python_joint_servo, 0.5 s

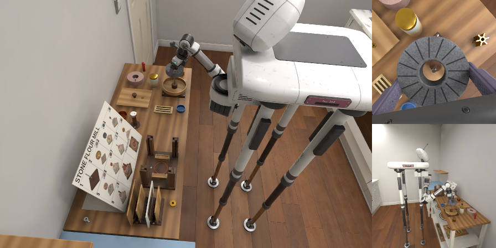R joints 110 57 -58 118 -118 114 15, 489 -418 165, 25 -14 -96, -48 -88 1, 108. Torso joints 658. Base. Camera 387 745 1073, 1 -63 -77, -100 -8 5
arm.servo_j([1.924, 0.986, -1.011, 2.055, -2.057, 1.996, 0.262])
arm.gripper.move(0.108)
torso.move(0.658)
base.move(0.000, 0.000, 0.000)

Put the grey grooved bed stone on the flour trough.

arm.servo_j([2.053, 0.884, -1.220, 2.062, -2.184, 1.843, 0.195])
arm.gripper.move(0.098)
